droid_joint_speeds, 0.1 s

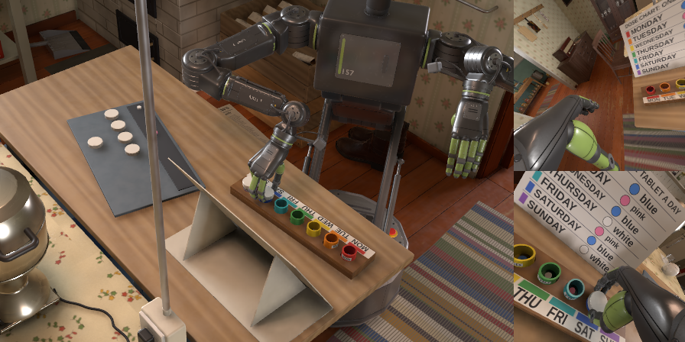R joints 82 43 -94 122 45 -97 108, 448 -182 54, 0 0 -100, 87 -49 0, 34, tips 15 23 124, 23 70 125, 6 73 124, -10 43 55, -22 42 51. L joints 93 61 -59 119 77 -98 53, 436 246 285, 0 0 -100, -100 0 0, 96, tips 15 12 123, 21 -106 124, 4 -106 125, -13 -107 122, -28 -104 102. Torso joints 336. Base. Camera 1689 77 1262, -72 -17 -67, -26 96 4

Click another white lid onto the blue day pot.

[0.03, -0.01, 0.03, 0.00, 0.04, -0.03, -0.02, 0.65, 0.000, -0.062, 0.001, 0.001, 0.042, 0.001, 0.000, 0.031, 0.001, 0.000, 0.000, 0.000, 0.000, 0.000, 0.000, 0.00, 0.01, 0.01, 0.01, 0.01, 0.00, 0.00, 0.00, 0.000, 0.000, 0.000, 0.000, 0.000, 0.000, 0.000, 0.000, 0.000, 0.000, 0.000, 0.000, 0.000, 0.000, 0.000, 0.000, 0.000, 0.000, 0.00]
